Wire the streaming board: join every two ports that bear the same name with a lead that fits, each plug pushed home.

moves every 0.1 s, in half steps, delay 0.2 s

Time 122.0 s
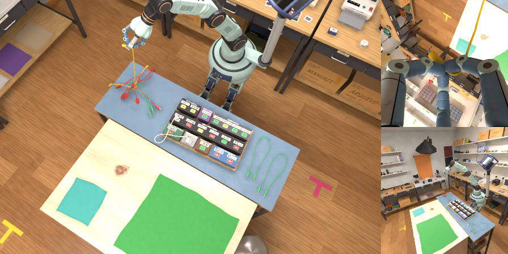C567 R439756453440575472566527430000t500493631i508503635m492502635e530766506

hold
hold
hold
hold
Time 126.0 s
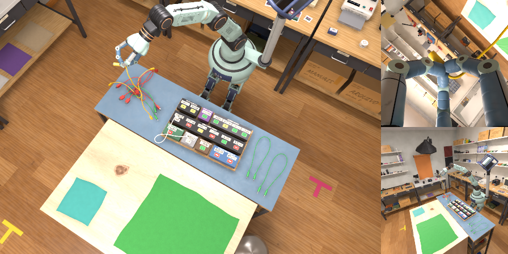C567 R433752426432553450571532437000t500493631i508503635m492502635e532767502

hold
hold
hold
hold
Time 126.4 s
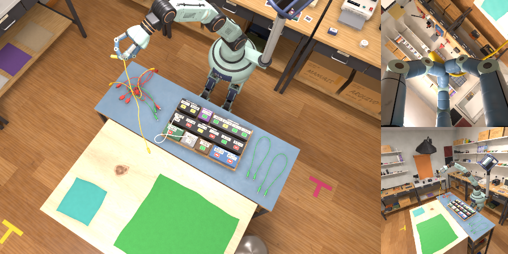C567 R434740426428544447568534435000t500493631i508503635m492502635e531768501

R499502498
R499500498
hold
hold
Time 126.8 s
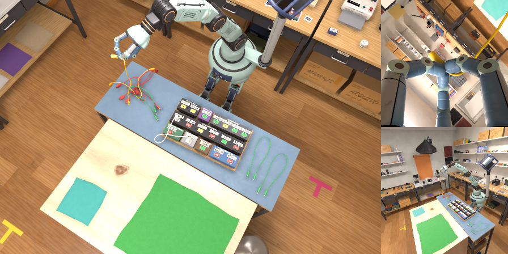C567 R434740426427544447568534435000t500493631i508503635m492502635e531768501

hold
hold
hold
hold
